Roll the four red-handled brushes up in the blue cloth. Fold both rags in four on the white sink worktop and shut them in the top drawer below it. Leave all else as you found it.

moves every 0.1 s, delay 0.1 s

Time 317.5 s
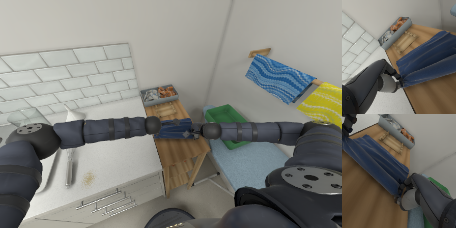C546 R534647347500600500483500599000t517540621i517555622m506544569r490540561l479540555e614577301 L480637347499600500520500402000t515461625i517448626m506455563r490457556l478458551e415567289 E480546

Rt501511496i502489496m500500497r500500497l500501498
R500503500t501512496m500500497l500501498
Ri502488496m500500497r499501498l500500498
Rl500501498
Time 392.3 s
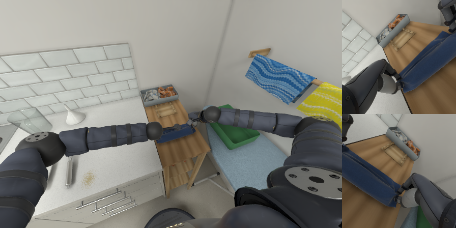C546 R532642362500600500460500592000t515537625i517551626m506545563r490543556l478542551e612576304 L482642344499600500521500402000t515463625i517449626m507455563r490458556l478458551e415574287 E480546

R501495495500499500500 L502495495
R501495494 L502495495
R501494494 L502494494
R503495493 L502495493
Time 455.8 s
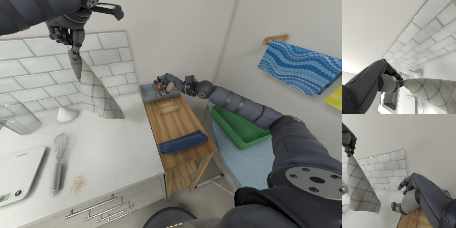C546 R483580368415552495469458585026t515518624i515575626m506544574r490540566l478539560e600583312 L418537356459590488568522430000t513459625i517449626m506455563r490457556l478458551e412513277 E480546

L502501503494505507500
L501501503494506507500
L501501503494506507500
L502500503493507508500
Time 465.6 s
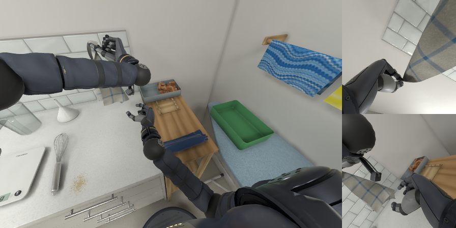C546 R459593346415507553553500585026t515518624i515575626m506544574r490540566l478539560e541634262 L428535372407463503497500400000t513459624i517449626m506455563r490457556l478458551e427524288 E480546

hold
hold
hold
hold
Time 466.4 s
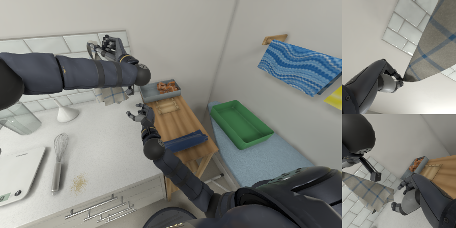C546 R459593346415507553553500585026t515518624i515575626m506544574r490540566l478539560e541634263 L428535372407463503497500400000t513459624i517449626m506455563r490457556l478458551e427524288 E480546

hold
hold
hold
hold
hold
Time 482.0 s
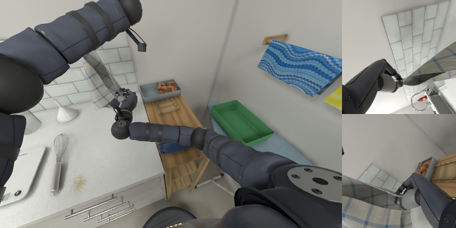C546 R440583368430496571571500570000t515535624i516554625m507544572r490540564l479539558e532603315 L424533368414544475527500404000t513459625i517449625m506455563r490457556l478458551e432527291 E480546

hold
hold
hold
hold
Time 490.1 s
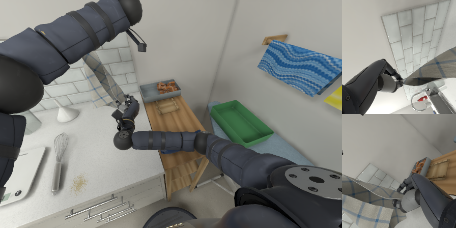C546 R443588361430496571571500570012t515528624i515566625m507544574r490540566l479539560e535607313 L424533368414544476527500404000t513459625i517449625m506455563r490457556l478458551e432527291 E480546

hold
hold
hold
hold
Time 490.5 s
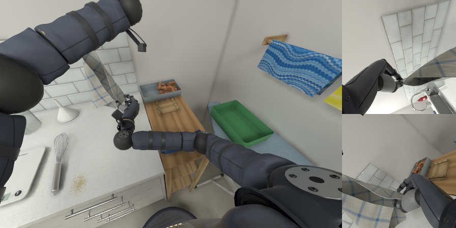C546 R443588361430496571571500570012t515528624i515566625m507544574r490540566l479539560e535607313 L424533368414544476527500404000t513459625i517449625m506455563r490457556l478458551e432527291 E480546

hold
hold
R501500497
R502500494
R503499491
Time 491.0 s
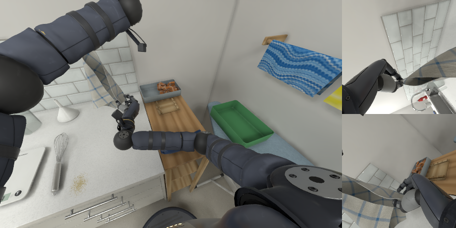C546 R443588360430496571571500570012t515528624i515566625m507544574r490540566l479539560e535607313 L424533368414544476527500404000t513459625i517449625m506455563r490457556l478458551e432527291 E480546

R503499490
R503500489
R503500490
R502499491e501500501
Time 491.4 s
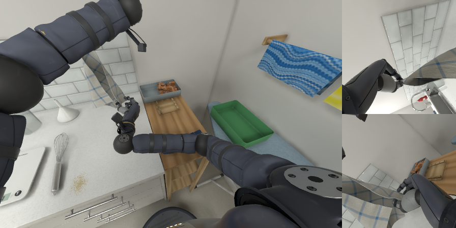C546 R444588356430496571571500570012t515528624i515566625m507544574r490540566l479539560e535609311 L424533368414544475527500404000t513459625i517449625m506455563r490457556l478458551e432527291 E480546

R502500493
R501500496
R500500498
hold
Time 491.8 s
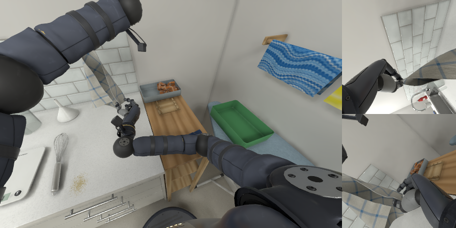C546 R445588353430496571571500570012t515528624i515566625m507544574r490540566l479539560e536609311 L424533368414544476527500404000t513459625i517449625m506455563r490457556l478458551e432527291 E480546

hold
hold
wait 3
R499500501t500502500
R498500502t500505500i500496500
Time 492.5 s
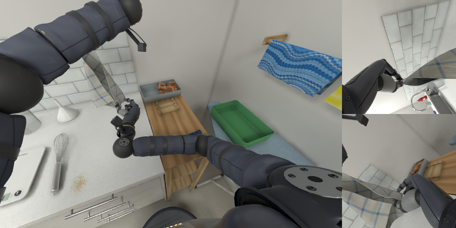C546 R445588353430496571571500570012t515528624i515566625m507544574r490540566l479539560e536609311 L424533368414544476527500404000t513459625i517449625m506455563r490457556l478458551e432527291 E480546

R498499502t500505500
Rt500504500i500496500
Rt500504500i500496500
R500500499t500504500i500496500
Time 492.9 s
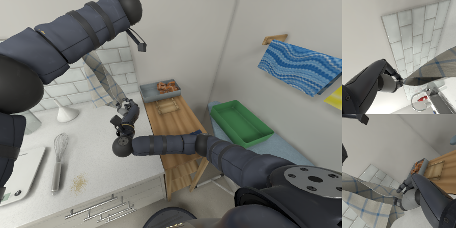C546 R444588354430496571571500570005t515533624i515562625m507544574r490540566l479539560e535609311 L424533368414544476527500404000t513459625i517449625m506455563r490457556l478458551e432527291 E480546

Rt500504500i500496500
Rt500504500i501496500
Rt500504500i501496500
Rt500504500i501496500
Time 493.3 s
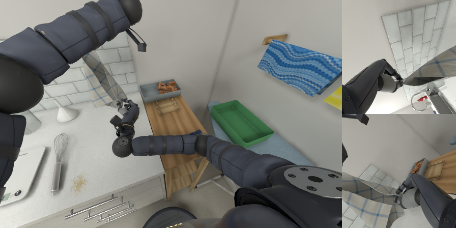C546 R444588354430496571571500570000t515538624i516556625m507544574r490540566l479539560e535609311 L424533368414544476527500404000t513459625i517449625m506455563r490457556l478458551e432527291 E480546

Rt500504500i500496500
Rt500505500i500495500
Rt500506500i501494499
Rt500507499i501493498
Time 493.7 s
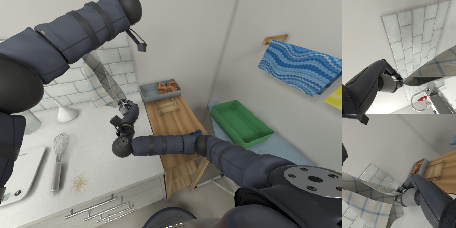C546 R444588354430496571571500570000t515540625i516554626m507544574r490540566l479539560e535609311 L424533368414544476527500404000t513459625i517449625m506455563r490457556l478458551e432527291 E480546

Ri501495499
Rt501513495i502487495m500500499r500500499l500500499
Rt502521491i504478491m500500497r500500497l500500497
Rt503526488i505473488
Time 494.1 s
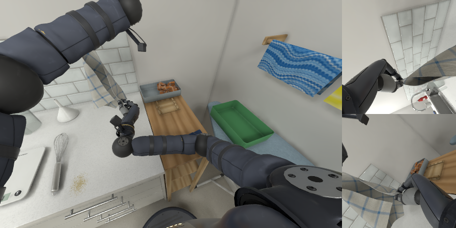C546 R444588354430496571571500570000t515541625i516554626m507544573r490540565l479539559e535609311 L424533368414544476527500404000t513459625i517449625m506455563r490457556l478458551e432527291 E480546

Rm500500497r500500497l501500497
Rm500500497r500500497
Rm500500497r500500497l501501498
Rm500500497r500500497l500500498
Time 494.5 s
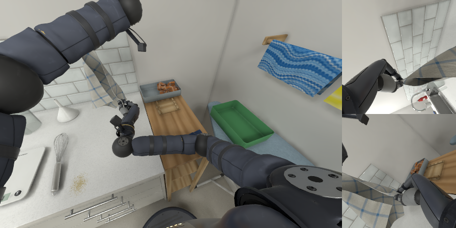C546 R444588354430496571571500570000t515542625i516552626m507544569r490540561l479539555e535609311 L424533368414544476527499404000t513459625i517449625m506455563r490457556l478458551e432527290 E480546

Rm500500497r500500497l500500498
Rm500500497l500500498
Rm500500497r500501498l500501498
hold
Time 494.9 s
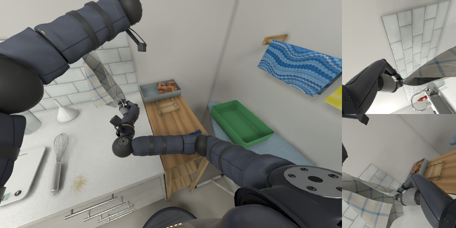C546 R444588354430496571571500570000t515542625i516552626m507544565r490540558l479540553e535609311 L424533368414544476527500404000t513459625i517449625m506455563r490457556l478458551e432527291 E480546

Rm500501498l500501499
Rr499501499l500501499
hold
Rr499501499
R502497501499498497500r500502499 L498499498502500499500
R504492501499496495500 L497499496503500497500
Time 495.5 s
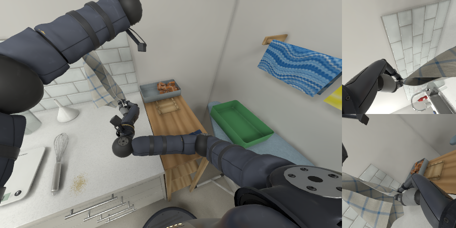C546 R444588354429497571571499571000t515542625i516552626m507545563r490542556l478541551e536608312 L424533368414544476527500404000t513459625i517449625m506455563r490457556l478458551e431526290 E480546

R505489500499494493500t503525489 L496499495504500495500
R506489500499493493500 L495500495504500495500
R506489501499493493500 L495500495504500495500e486497495
R506488501499493492500 L495500494504500494500
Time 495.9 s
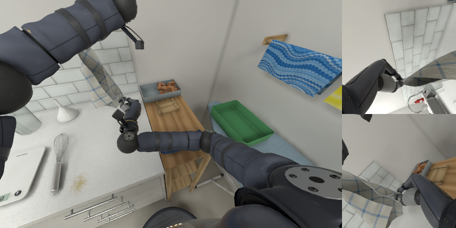C546 R446584354424504565565494576000t515542625i516552626m507545563r490543556l478541551e540607315 L423533366416550478527503404000t513459625i517450625m506455563r490457556l478458551e427526289 E480546

R506487501499493491500 L495500494505500494500
R506487501499493491500e515485512 L495500494505500494500
R507487501498492491500e516483513 L494500493505499493500
R508485501498492490500 L493500493505499493500
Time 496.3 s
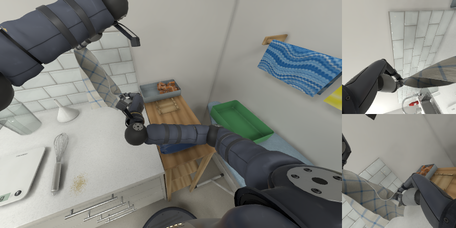C546 R449579354419516556554487583000t515542625i516553626m507545563r490543556l478541551e548600321 L421533364422560483527508404000t513459625i517450625m506455563r490457556l478458551e418526287 E480546

R508484502498491490500 L493500493506500493500
R507484502498491489500 L493499492506500492500
R507483501498490488500 L493499491506500492500
R507483501498490488500 L492500491506500492500
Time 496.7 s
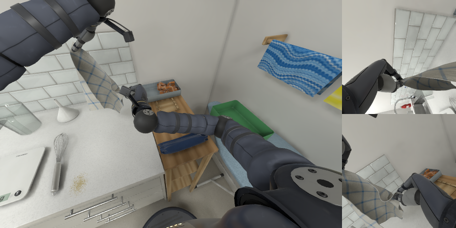C546 R451574354416529546543483589000t514542625i516553626m507545563r490543556l478541551e553594324 L418534361428568487529513405000t513459625i517450625m506455563r490457556l478458551e412527284 E480546

R509482502498490488500e518472512 L492500492507500492500
R508482502498489488500 L492500492507500491500
R507484500500491487500 L492500491507500491500
R505487499502493486500 L492500490507500491500
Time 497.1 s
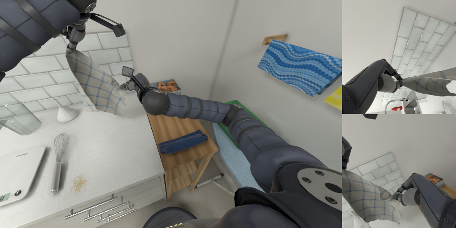C546 R455567355417545532525479595000t514543625i516553626m507545563r490543556l478541551e561583329 L415534358437577495530519407000t513459625i517450625m506455563r490457556l478458551e404530281 E480546

R504489499504494485500 L491502489507500491500
R503491499505494485500 L491505488507500491500
R502493498505495485500e502476506 L493508486507501492500
R502492498504496485500 L494512484507503493500e475514482
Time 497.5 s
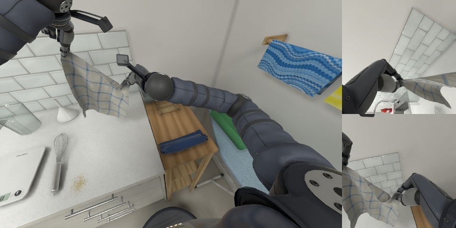C546 R457563354425561527510471595000t514543624i516553626m507545563r490543556l478541551e563574332 L412535354448585504533525409000t513459625i517450625m506455563r490457556l478458551e396534276 E480546

R503492498504496486500 L494514482507503493500
R502492498505495487500 L494514481506503493500
R502493499504495487500 L495514482506503494500
R502494499504496487500 L495514483506503494500
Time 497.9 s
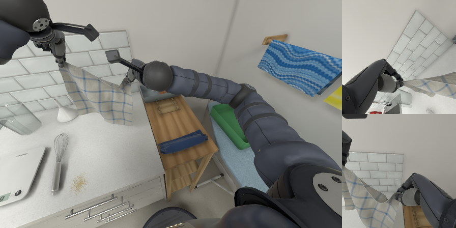C546 R458560353438573527497463593000t513543624i516553626m507545563r490543556l478541551e563565334 L410541347457589515532531410000t513459625i517450625m506455563r490457556l478458551e385541268 E480546

R502494498504496488500 L496514484506502494500
R502494498504496489500 L496513485506502494500
R502494498503497490500 L496511486505502495500
R501495498503497491500 L496511487504502495500
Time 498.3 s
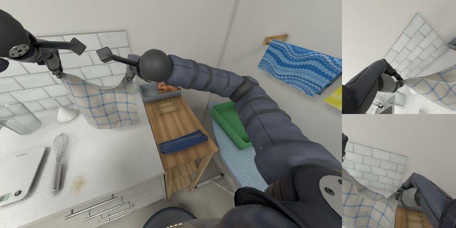C546 R460558353450582528484459590000t513543624i516553626m507545563r490543556l478541551e561558335 L408547340466590525531536412000t513459625i517450625m506455563r490457556l478458551e378549260 E480546

R501495499503497491500 L496511488504502495500
R502495499503497491500 L496511488505503495500
R502496499503497491500 L497510488505502496500
R501496498503497492500 L497509488504502496500
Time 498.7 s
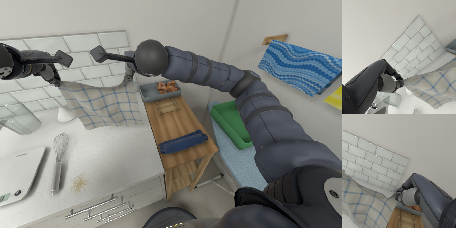C546 R461556352460587530475458587000t512543624i517553626m507545563r490543556l478541551e560553335 L407552335473591533531540414000t513459625i517450625m506455563r490457556l478458551e372555251 E480546

R501497499502498495500t505523490 L498506492
hold
hold
hold
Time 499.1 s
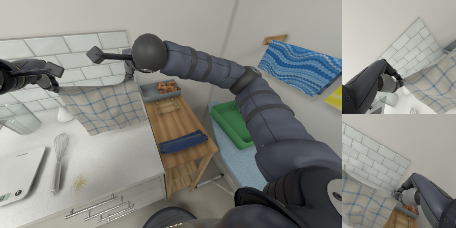C546 R461555352466589532469458585000t512543624i517553626m507545563r490543556l478541551e559551335 L406555332477590537531542415000t513460625i517450625m506455563r490457556l478458551e370558246 E480546

hold
hold
hold
L500500500501500500500
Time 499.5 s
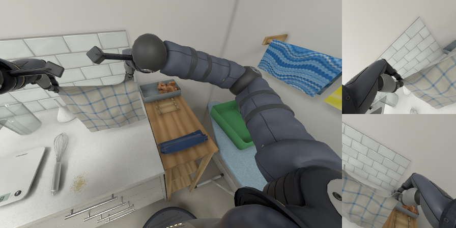C546 R461555352466589532469458585000t512543624i517553626m507545563r490543556l478541551e559551335 L406555332477590536531542415000t513460625i517450625m506455563r490457556l478458551e370558246 E480546

hold
hold
hold
hold
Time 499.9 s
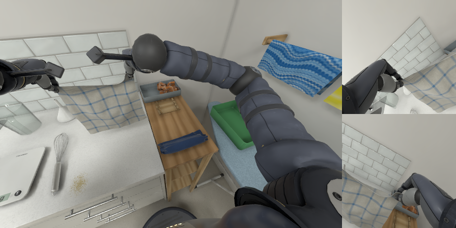C546 R461555352466589532469458585000t512543624i517553626m507545563r490543556l478541551e559551335 L406555332477590537531543415000t513460625i517450625m506455563r490457556l478458551e370558245 E480546

hold
hold
hold
hold
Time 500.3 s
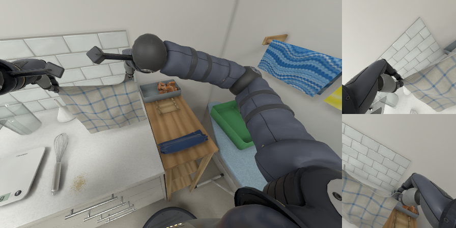C546 R461555352466589532469458585000t512543624i517553626m507545563r490543556l478541551e559551335 L406555332477590537531543415000t513460625i517450625m506455563r490457556l478458551e370558245 E480546

hold
hold
hold
hold
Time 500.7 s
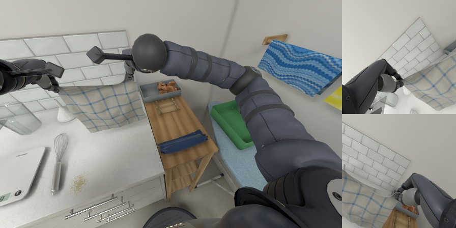C546 R461555352466589532469458585000t512543624i517553626m507545563r490543556l478541551e559551335 L406555332477590537531543415000t513460625i517450625m506455563r490457556l478458551e370558245 E480546

hold
hold
hold
hold
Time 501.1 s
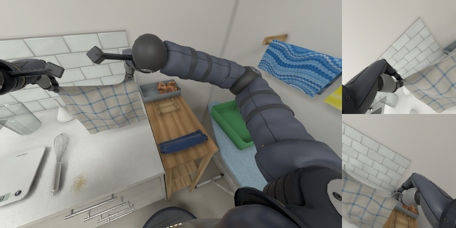C546 R461555352466589532469458585000t512543624i517553626m507545563r490543556l478541551e559551335 L406555332477590537531543415000t513460625i517450625m506455563r490457556l478458551e370558245 E480546

hold
hold
hold
hold
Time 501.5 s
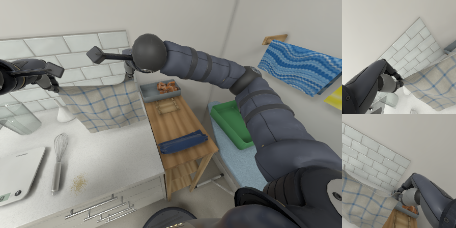C546 R461555352466589532469458585000t512543624i517553626m507545563r490543556l478541551e559551335 L406555332477590537531543415000t513460625i517450625m506455563r490457556l478458551e370558245 E480546

hold
R499505500499500500500 L499504500499500500500
R499510500498500500500e502502500 L498509500499500499500
R499512500498499501500 L497512500498500499500
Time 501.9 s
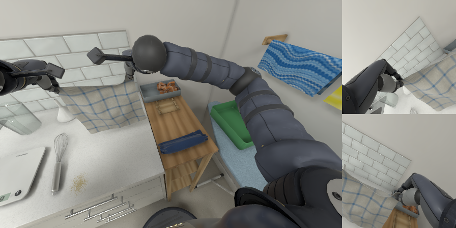C546 R461556352466589531469459586000t512543624i517553626m507545563r490543556l478541551e559551335 L406556332477590536531542415000t513460625i517450625m506455563r490457556l478458551e370558245 E480546

R499512499498499501500 L498513499
R499513499498499501500 L498512499498500499500
R499513500498499501500 L498512500
R498513501498499502500 L497513501498500499500
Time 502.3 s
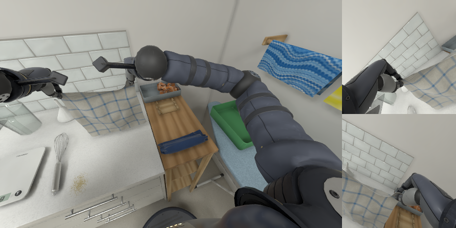C546 R461562352465589528469461586000t512543624i517553626m507545563r490543556l478541551e560554335 L405561332479592534531539414000t513460625i517450625m506455563r490457556l478458551e369560243 E480546

R498513501498499502500 L497513502
R498513503498500501500 L496511504499500500500
R498512506498500500500 L496511506499500500500
R497511509 L496510510499500499500
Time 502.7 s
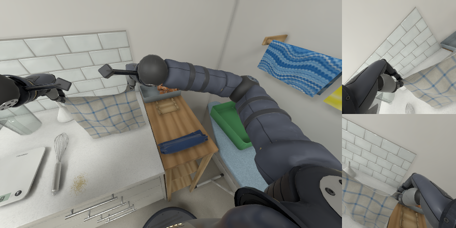C546 R459567353463589525469463587000t512543624i517553626m507545563r490543556l478541551e561558335 L403567333479592532532537413000t513459625i517450625m506455563r490457556l478458551e369563242 E480546

R496510511 L496510512
R495510513499500500500 L496510513499500500500e502501505
R495511514 L496510514
R495511514e500501500 L495510514
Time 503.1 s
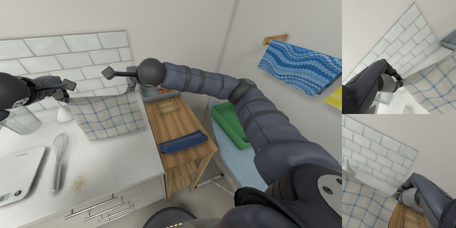C546 R458572358463590523468464588000t512543624i517553626m507545563r490543556l478541551e561561334 L402571338480593530532536412000t513459625i517450625m506455563r490457556l478458551e370564243 E480546

R495511514499500500500e499501500 L495511514499500499500
R495510515 L495512514
R495512516 L495512515
R495512516 L495512516500500500500
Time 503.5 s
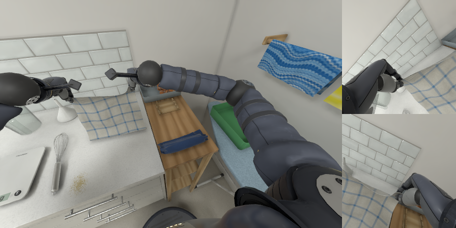C546 R455577365463590522468465588000t512543624i517553626m507545563r490543556l478541551e560563334 L399576345481594529532534412000t513459625i517450625m506455563r490457556l478458551e372566247 E480546

R495513516499500499500 L494512516
R494513516 L494512516
R494513515500500500500 L494513515
R494513516 L494513516
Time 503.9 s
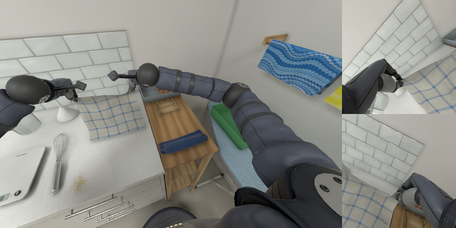C546 R453582371464591521468466589000t512543624i517553626m507545563r490543556l478541551e558565334 L397581351481594529532534412000t513459625i517450625m506455563r490457556l478458551e373568249 E480546

R495513516 L495513516
R495513516 L495513516
R495513516 L495513516
R494513516e493501500 L495513515
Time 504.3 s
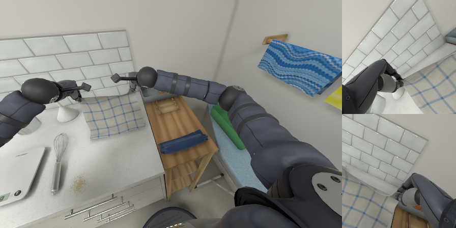C546 R450589379464591522468466588000t512543624i517553626m507545563r490543556l478541551e555568334 L394588359481594529532534412000t513459625i517450625m506455563r490457556l478458551e376571253 E480546

R494513515 L494513515
R494513515 L494512515
R495513515 L495512515
R495512515 L495512514
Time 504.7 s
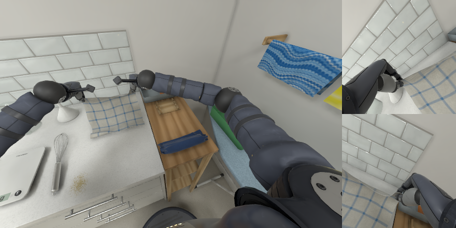C546 R448594385464591521468466589000t512543624i517553626m507545563r490543556l478541551e552569334 L392593365480594529532534412000t513459625i517450625m506455563r490457556l478458551e378573256 E480546

R495511515 L496512514e505500508
R496511514 L495511514
R495510513501500500500 L495509514
R496510513 L495509513501500500500
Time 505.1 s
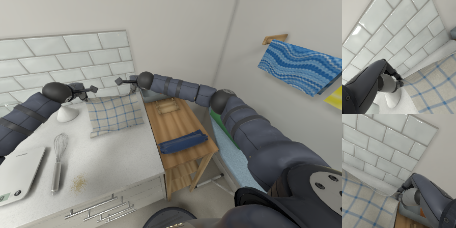C546 R446599391464591522468466588000t512543624i517553626m507545563r490543556l478541551e549571333 L390598371481594529532534412000t513459625i517450625m506455563r490457556l478458551e380573259 E480546

R496509513501500501500 L496509512
R496509512 L496508512501500501500
R496508512 L496508511
R496507511501500500500 L497508511501500500500
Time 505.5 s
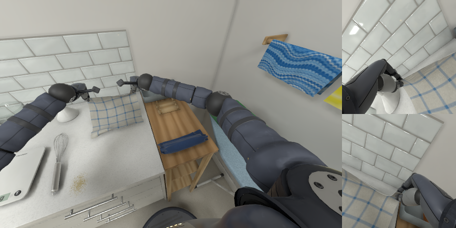C546 R444603397463590522468465588000t512543624i517553626m507545563r490543556l478541551e544573332 L388602377480593530532535412000t513459625i517450625m506455563r490457556l478458551e384575263 E480546

R496507510 L496508510501500500500
R497507510501500500500 L496507510
R497507510 L496507510
R497507510 L497506510501500501500
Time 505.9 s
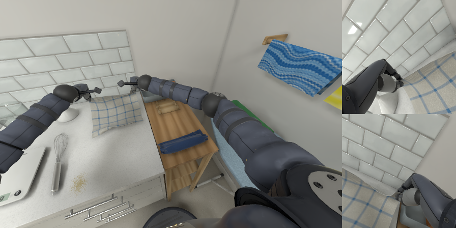C546 R442606401463590523468464588000t512543624i517553626m507545563r490543556l478541551e541573332 L386605381480593531532536412000t513459625i517450625m506455563r490457556l478458551e386576266 E480546

R497507510501500500500 L498506509
R496507509 L497507509501500500500
R497506508 L497506508
R498503505 L498504505
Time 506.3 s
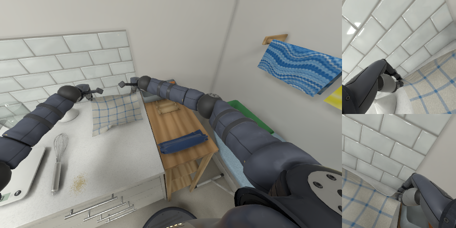C546 R440609406463590524468463587000t512543624i517553626m507545563r490543556l478541551e535574331 L384608386480593532531537412000t513459625i517450625m506455563r490457556l478458551e390576269 E480546

R500501502501501501500
hold
R500500499500500500500
R500499500
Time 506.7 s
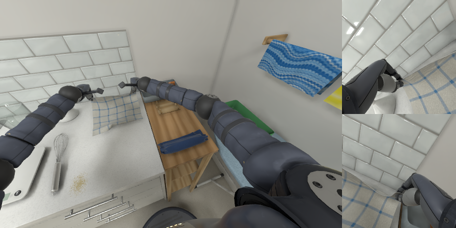C546 R440610407462589525469462587000t512543624i517553626m507545563r490543556l478541551e535575331 L384608386480593532531537413000t513459625i517450625m506455563r490457556l478458551e390577270 E480546

hold
hold
R502494496e505494503 L501495496
R503488492 L503490493
R504485490500500499500 L503487491
